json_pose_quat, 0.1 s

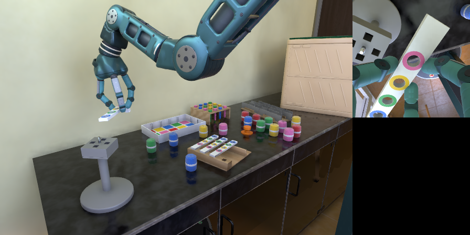R 510 -272 294, -17 1 -99, -98 7 17, 31, tips 0 -27 152, 19 11 151, -20 11 151. Base. Camera 273 373 475, 10 -94 -32, -99 -10 -4
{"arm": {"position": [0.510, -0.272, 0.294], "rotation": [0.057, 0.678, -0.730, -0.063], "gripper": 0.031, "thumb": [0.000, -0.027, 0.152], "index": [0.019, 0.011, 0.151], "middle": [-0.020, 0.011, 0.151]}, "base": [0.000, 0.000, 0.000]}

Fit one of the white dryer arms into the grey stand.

{"arm": {"position": [0.513, -0.266, 0.293], "gripper": 0.016, "thumb": [0.000, -0.015, 0.148], "index": [0.017, 0.004, 0.150], "middle": [-0.016, 0.004, 0.149]}}
